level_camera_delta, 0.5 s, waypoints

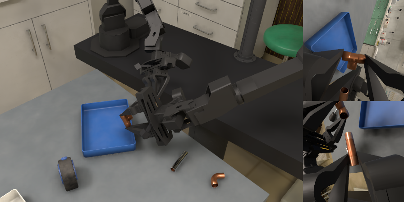R 12 541 633, -4 68 -74, -46 64 61, 14. L -63 550 553, -79 49 37, -38 -86 33, 38. Camera 663, 0 66 75, 100 0 0

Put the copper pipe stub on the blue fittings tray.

R508497507500500500490 L500500506500501500490
